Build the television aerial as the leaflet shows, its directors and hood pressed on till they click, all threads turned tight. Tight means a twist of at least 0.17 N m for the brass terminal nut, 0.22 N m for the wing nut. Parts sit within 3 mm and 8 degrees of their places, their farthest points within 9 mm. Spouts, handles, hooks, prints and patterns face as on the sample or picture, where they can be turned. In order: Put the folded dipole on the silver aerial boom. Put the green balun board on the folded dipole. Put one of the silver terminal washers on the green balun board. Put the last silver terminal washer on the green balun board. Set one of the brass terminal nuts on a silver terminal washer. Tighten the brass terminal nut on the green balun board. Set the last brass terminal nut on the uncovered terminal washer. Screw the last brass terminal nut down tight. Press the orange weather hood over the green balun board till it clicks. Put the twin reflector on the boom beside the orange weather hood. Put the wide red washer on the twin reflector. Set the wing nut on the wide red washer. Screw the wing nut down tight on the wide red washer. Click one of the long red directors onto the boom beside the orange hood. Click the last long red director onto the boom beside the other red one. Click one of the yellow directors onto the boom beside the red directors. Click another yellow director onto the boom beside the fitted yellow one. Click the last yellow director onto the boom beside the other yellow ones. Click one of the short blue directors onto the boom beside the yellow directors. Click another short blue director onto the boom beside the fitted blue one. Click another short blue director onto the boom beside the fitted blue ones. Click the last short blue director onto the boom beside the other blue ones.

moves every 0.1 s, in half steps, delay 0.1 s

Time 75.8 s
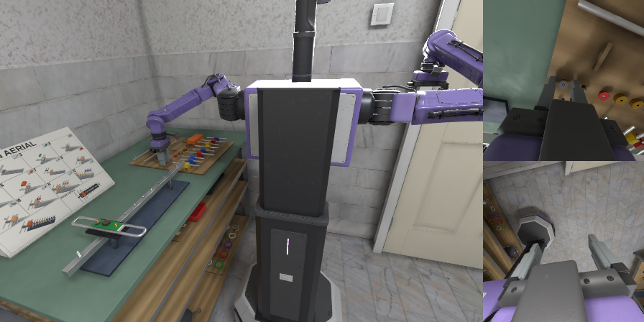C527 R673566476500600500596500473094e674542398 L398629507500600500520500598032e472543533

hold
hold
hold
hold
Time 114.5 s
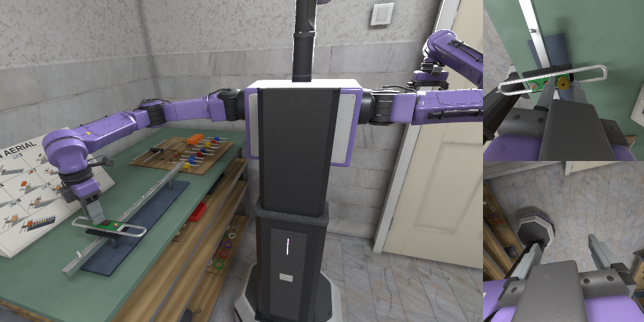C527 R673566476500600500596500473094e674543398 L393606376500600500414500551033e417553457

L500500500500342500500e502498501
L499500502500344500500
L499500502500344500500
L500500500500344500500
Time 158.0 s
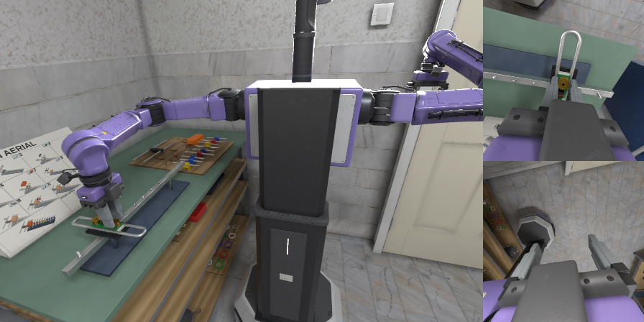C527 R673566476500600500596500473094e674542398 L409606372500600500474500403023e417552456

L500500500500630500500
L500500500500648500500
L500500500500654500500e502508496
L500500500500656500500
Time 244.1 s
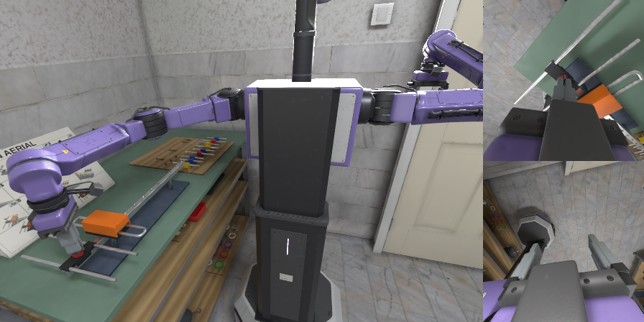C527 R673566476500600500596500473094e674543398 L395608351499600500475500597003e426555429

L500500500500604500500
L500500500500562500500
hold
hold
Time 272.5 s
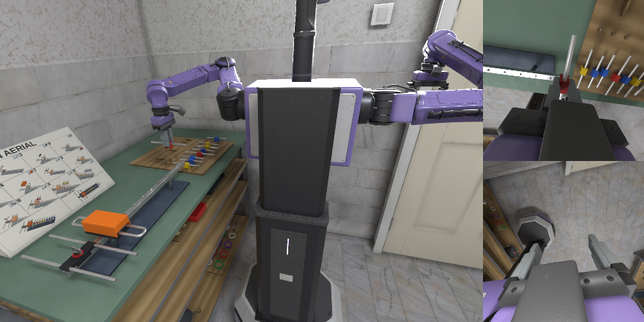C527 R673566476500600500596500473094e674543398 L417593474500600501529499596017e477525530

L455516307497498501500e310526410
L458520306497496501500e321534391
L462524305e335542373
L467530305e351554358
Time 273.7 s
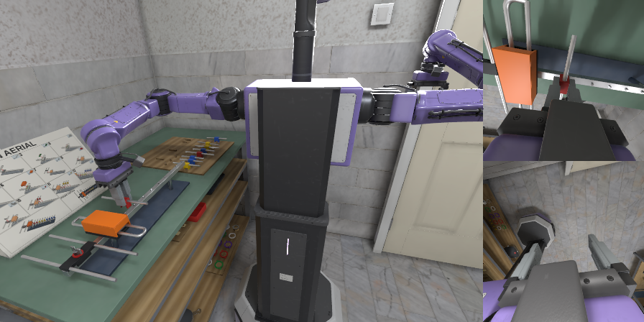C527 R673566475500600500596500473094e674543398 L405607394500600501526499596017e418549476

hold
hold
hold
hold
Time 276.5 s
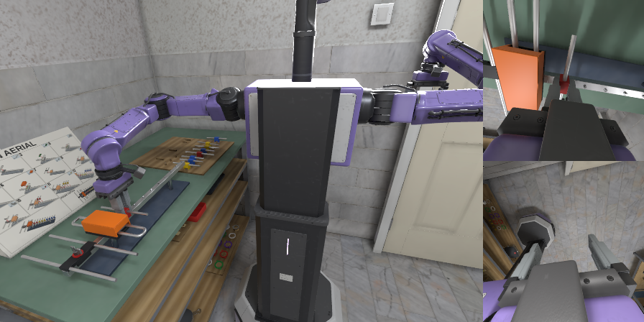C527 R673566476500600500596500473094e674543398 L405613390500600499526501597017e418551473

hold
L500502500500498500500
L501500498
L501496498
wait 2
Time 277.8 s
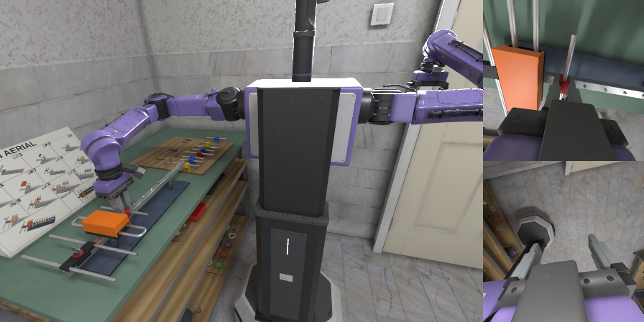C527 R673566476500600500596500473094e674543398 L405613390500600500526500597017e418551473

hold
hold
L500500500502498501513
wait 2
L500500500500500500500
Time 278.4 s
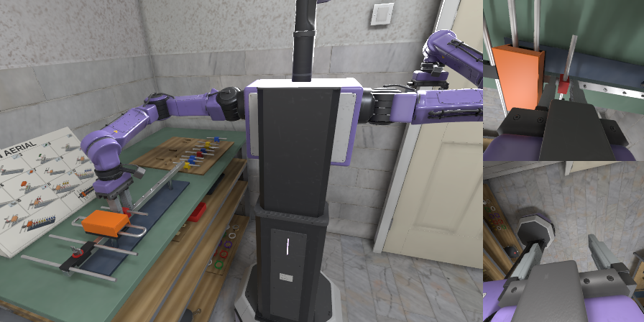C527 R673566476500600500596500473094e674543398 L405613390500600500525500597030e418551473

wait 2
L500480500
L500460504
L492448527
L485450557
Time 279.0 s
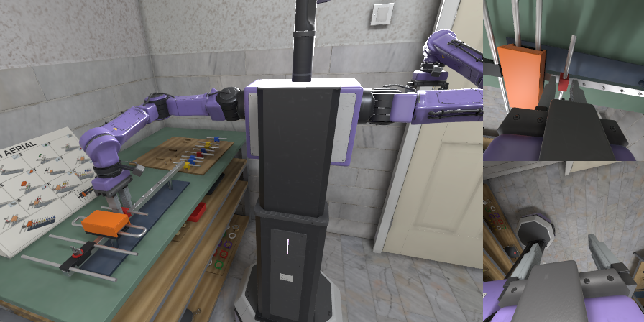C527 R673566476500600500596500473094e674543398 L405609391500600500525500597030e418551473

L486462605
L493476646500502500500
L506490676
L518498688501504498500
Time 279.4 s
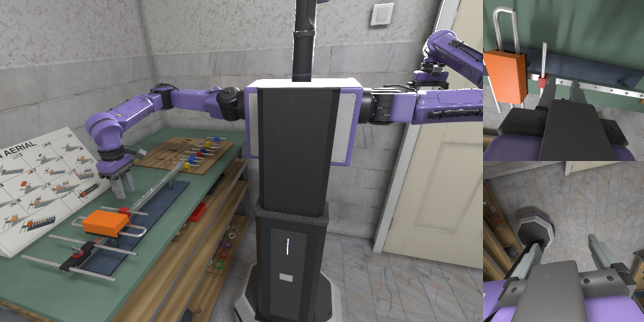C527 R672566475500600500596500473094e674543398 L403604406499600500525500597030e421544485

L529506693501504498500
L537512692
L539516691501504498500
L544520691501504498500e654462611
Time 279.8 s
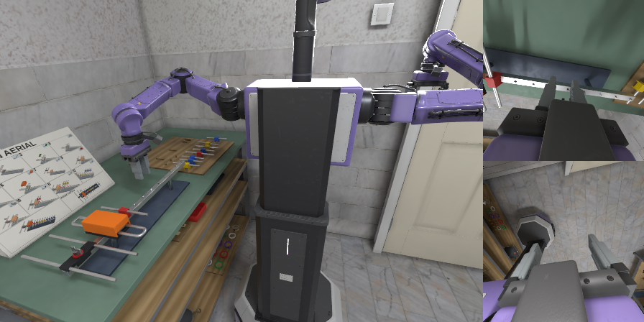C527 R673566476500600500596500473094e674543398 L407604436499600500527500596030e436532509

L547522688501506498500e664472598
L552524688e672478580
L554526687501504498500e674480561
L557528686501504498500e673480540
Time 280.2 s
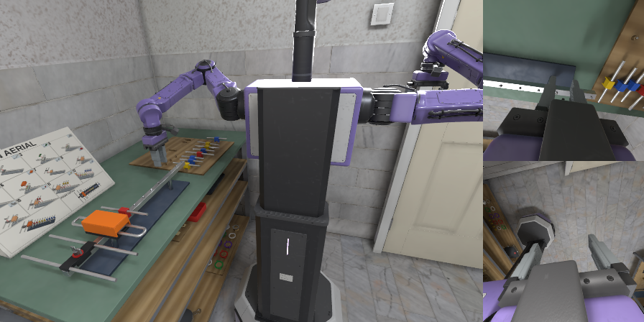C527 R673566476500600500596500473094e674543398 L413608465499600500529500596030e461527525

L562530684501504498500e667484524
L565532683501504498500e656488509
L570536681503504499500e646492498
L574538676502504501500e633498487
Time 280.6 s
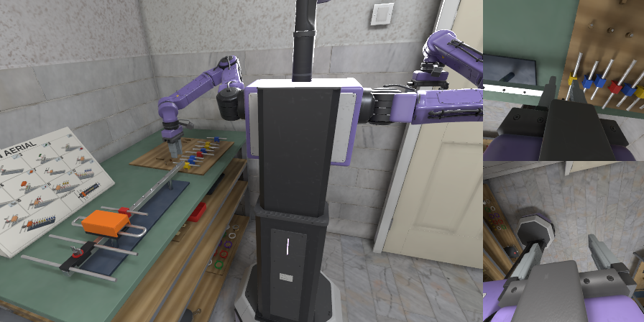C527 R673566476500600500596500473094e674543398 L422612493500600499531501595030e487525531

L578540662e616500482
L576538644e596504482
L566532611503502499500e571506484
L552526578
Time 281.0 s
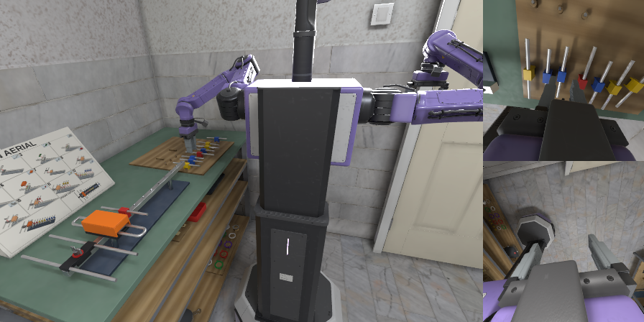C527 R673566476500600500596500473094e674543398 L433618517499600499533501594030e506525529

L534516546
hold
hold
hold
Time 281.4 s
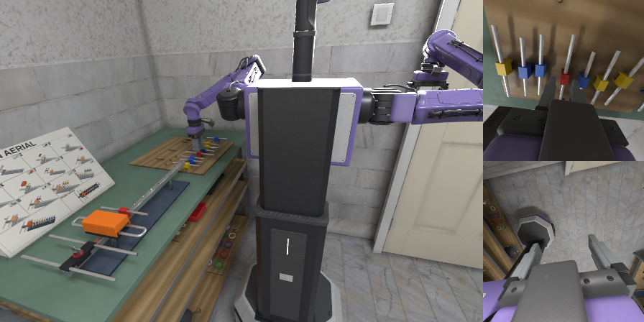C527 R673566476500600500596500473094e674543398 L439621525500600500533500594030e513526527

hold
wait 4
L499510502
L499520502
L499530502498500499500
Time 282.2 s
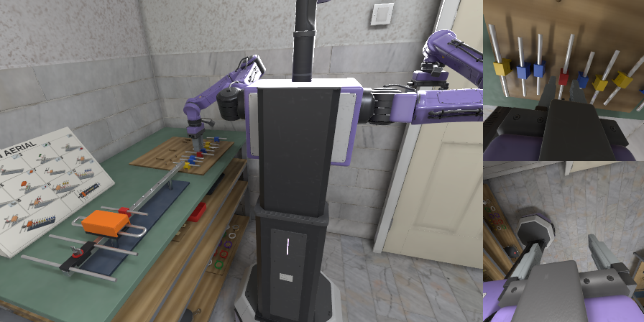C527 R673566476500600500596500473094e674543398 L439621525500600500533500594030e513526527

L500532500
L500530500
L500526500
L500518500
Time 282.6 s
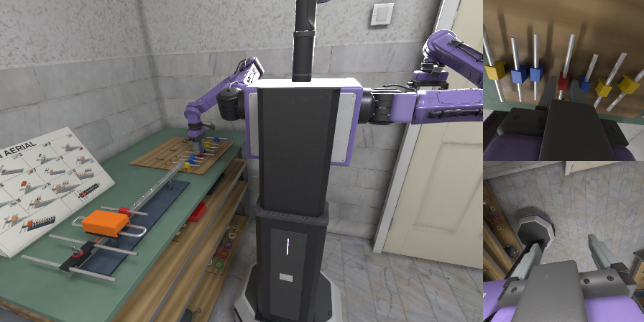C527 R673566476500600500596500473094e674543398 L439626525500600499533500594030e511528529

L500512500
hold
L498504499
hold
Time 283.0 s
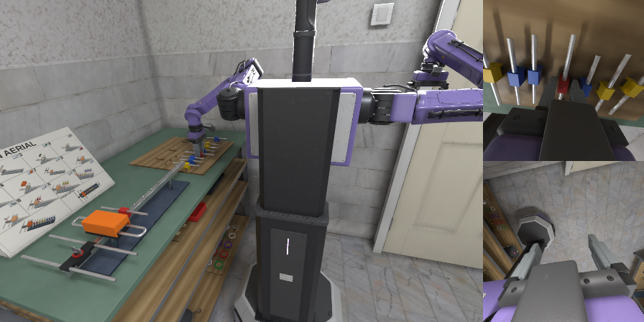C527 R673566476500600500596500473094e674543398 L439628525500600499533500594030e510529529

L500500500500500500470
L500500500
hold
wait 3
L498482499e508496497
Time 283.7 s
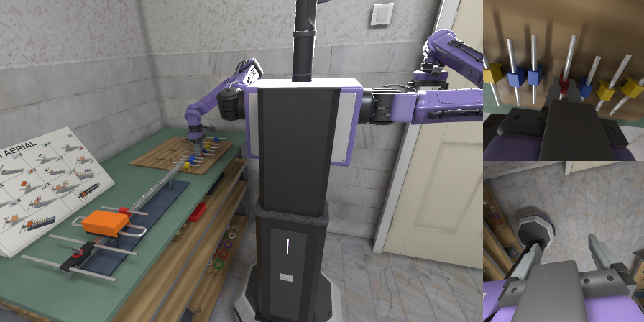C527 R673566476500600500596500473094e674543398 L439628525500600499533500594017e510529529

L493462497e508486493
L478434481e500472491
L459414460e484462493
L441404425500498500500e465456495
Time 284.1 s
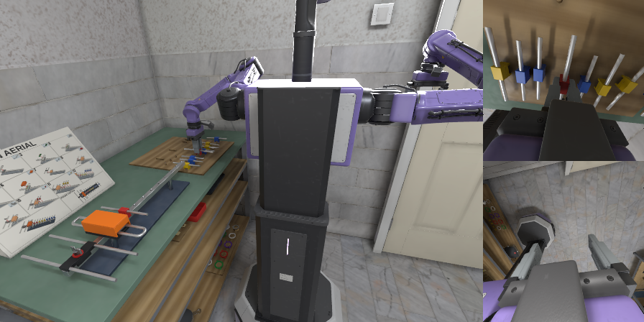C527 R673566476500600500596500473094e674543398 L437622524500600500533500594017e511527529

L431406395e444460499
L431416366500496500500e427468502
L432428349e410478505
L438442336e395484505
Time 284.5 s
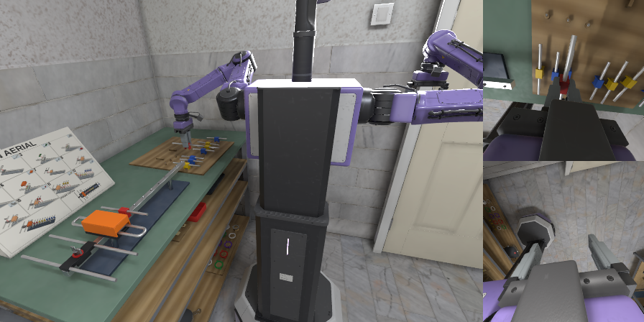C527 R673566476500600500596500473094e674543398 L427608508500600500532500595017e503521528

L442452331499496502500e380488499
L445464326e365496494
L448470323497496501500e353504485
L451478320497496501500e341506468
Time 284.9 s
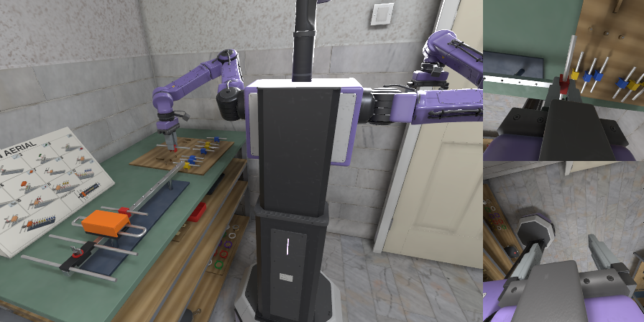C527 R673566476500600500596500473094e674543398 L418600483500600501531499595017e486518528

L454484319e336514455
L458492316497496501500e333520438
L463498314e336528422
L467506314497496501500e340534402
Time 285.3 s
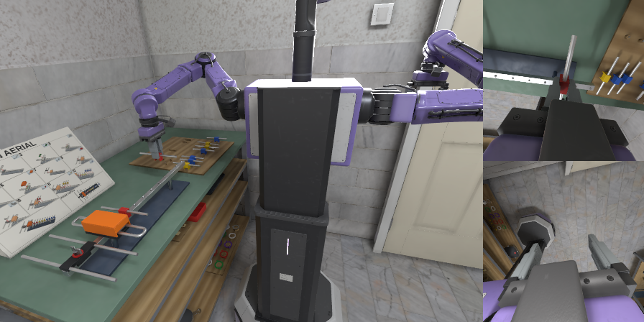C527 R673566476500600500596500473094e674543398 L411598455500600501529499596017e461519522

L472514314e349546388
L478524315499496502500e361558380
L485532318e374576371
L495542331
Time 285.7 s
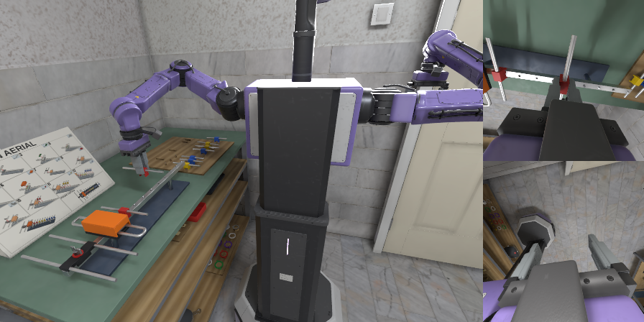C527 R673566476500600500596500473094e674543398 L407600427500600501527499596017e437525506

L503546352497498501500
L509544388
L509538421
L507524455
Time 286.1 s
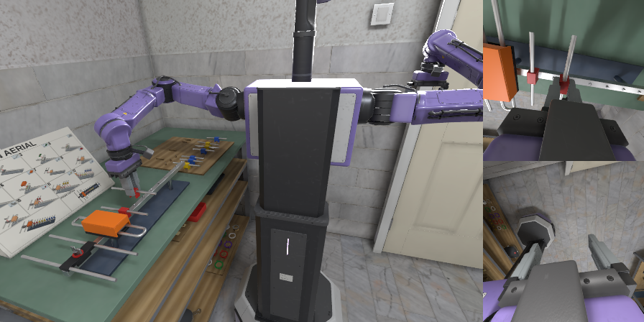C527 R672566475500600500596500473094e674543398 L408606405500600501526499597017e423538488

L504514477
hold
hold
hold
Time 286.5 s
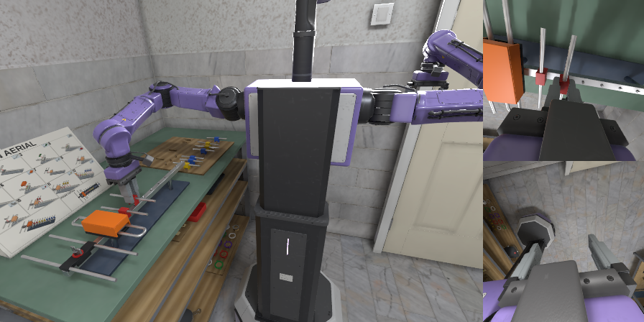C527 R673566476500600500596500473094e674543398 L408609401499600500526500597017e421542484

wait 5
L500504500501500498500
L500508500
L500512500
L500514500
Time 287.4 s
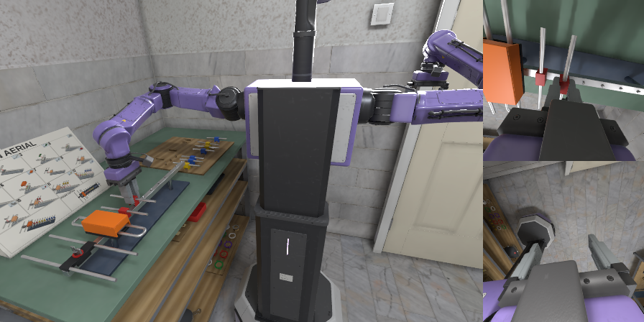C527 R673566476500600500596500473094e674543398 L408609401500600500526500597017e420542483

L500514500
L500514500
L500514500
L500514500
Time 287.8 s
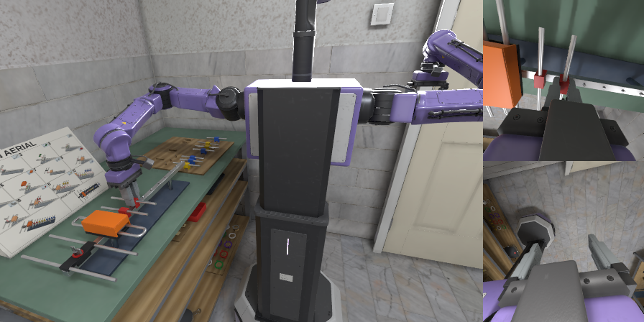C527 R673566476500600500596500473094e674543398 L408612401500600500526499597017e420543483

L500514500
L500514500
L500518500
L500524500
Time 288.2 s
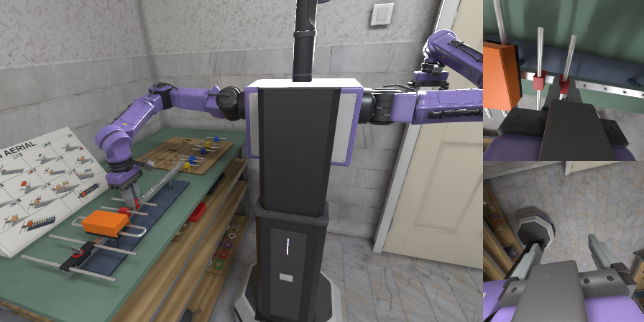C527 R673566476500600500596500473094e674543398 L408613401500600500526500597017e420543483

L500528500
L500530500
L500536500
L498502499500500500500
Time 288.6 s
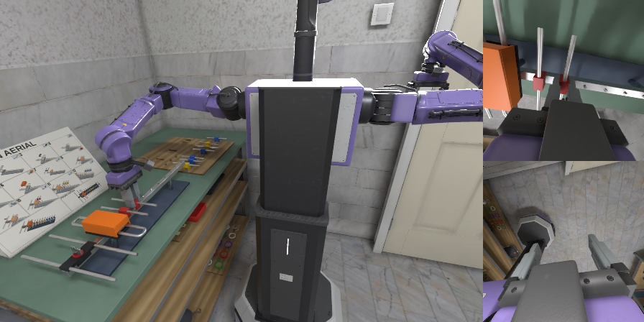C527 R673566476500600500596500473094e674543398 L408613401500600500526500597017e420543483

hold
hold
hold
hold
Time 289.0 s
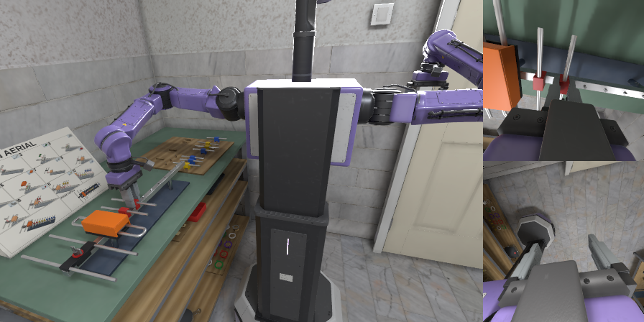C527 R673566476500600500596500473094e674543398 L408613401500600500526500597017e420543483

hold
L501502498
L501498498
L501496498
L501494498
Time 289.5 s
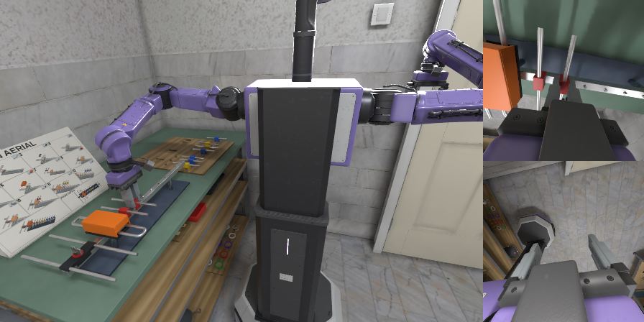C527 R673566476500600500596500473094e674543398 L408613401500600500526500597017e420543483

hold
hold
L501496498
L501498498500500500513
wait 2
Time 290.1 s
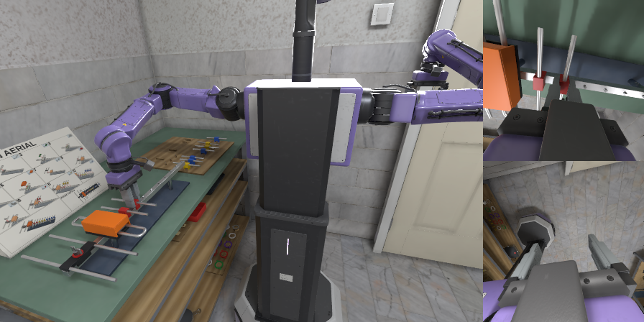C527 R672566476500600500596500473094e674543398 L408613401500600500526500597019e420543483

L502502501
hold
hold
hold
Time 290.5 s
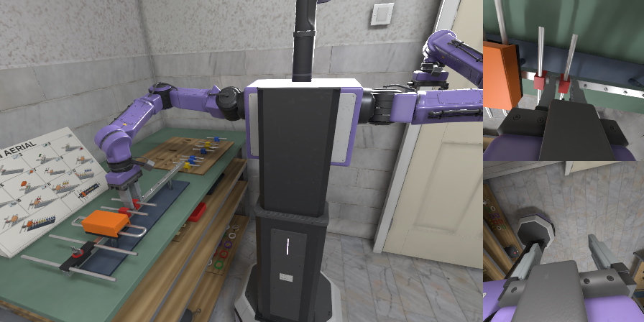C527 R673566476500600500596500473094e674543398 L408613401500600500526500597030e420543483

L500500500
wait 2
L500480500
L498462504
L492450523
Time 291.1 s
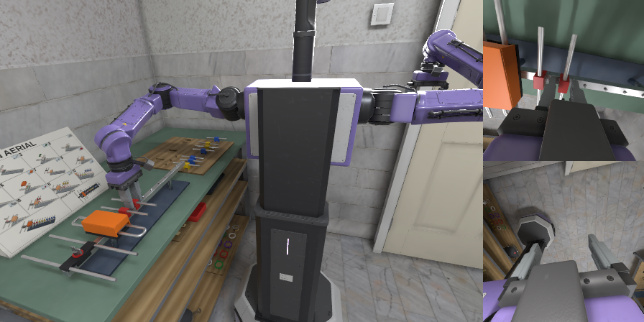C527 R673566476500600500596500473094e674543398 L408612401500600500526500597030e420543483

L488452552e521468547
L488462595500502500500
L493474637
L504488666500504500500
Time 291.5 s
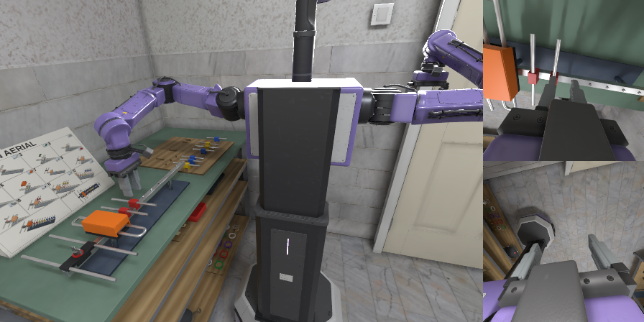C527 R673566475500600500596500473094e674543398 L406605409500600500526500597030e423538489

L515496680501506498500
L525502684501508498500
L529506684501508498500
L533510686503508499500
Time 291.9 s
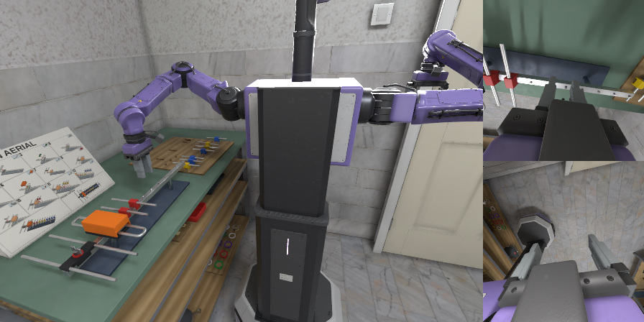C527 R673566476500600500596500473094e674543398 L408604437500600500529500596030e438527508

L535512685503508499500
L540514685503508499500e659470567
L542516684500508500500e659480552
L545518683500508500500e656488539
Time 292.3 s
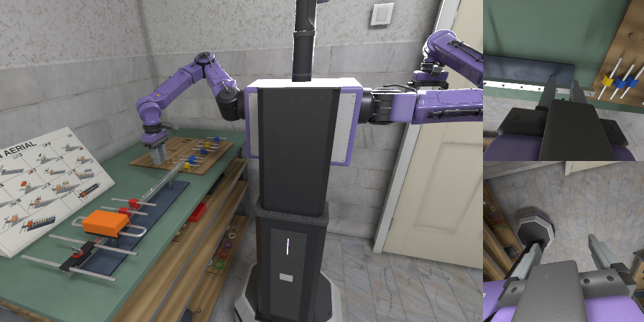C527 R673566476500600500596500473094e674543398 L413606465500600500533500595030e461519522

L545520683500510500500e647490524
L548520682503510499500e635494512
L550522681503510499500e622498502
L553524680503508499500e608506498
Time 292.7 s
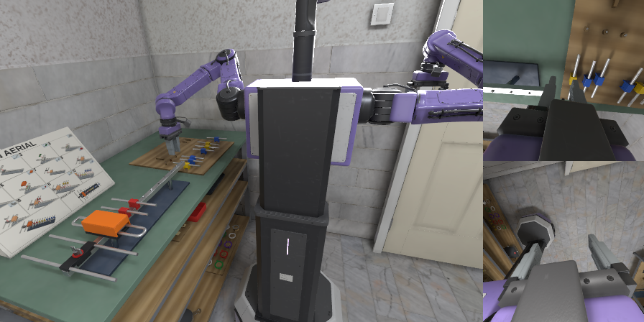C527 R673566476500600500596500473094e674543398 L420609493500600499537501593030e485518528

L555526680503508499500e595508494
L557526679503508499500e582512493
L562528679503508499500e569516494
L565530676503508499500e559520496
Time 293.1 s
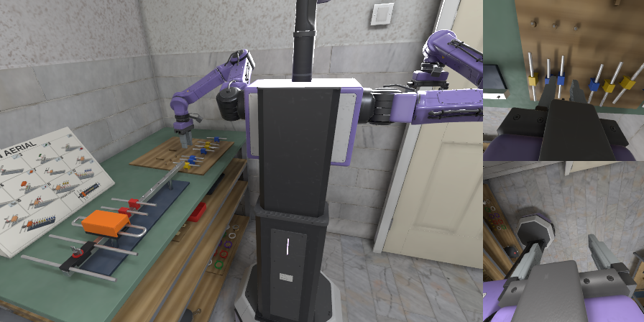C527 R673566476500600500596500473094e674543398 L428613520500600499542501591030e501519528

L569532674e549524498
L571534659503506499500e539526500
L568532640e533526500
L559528608
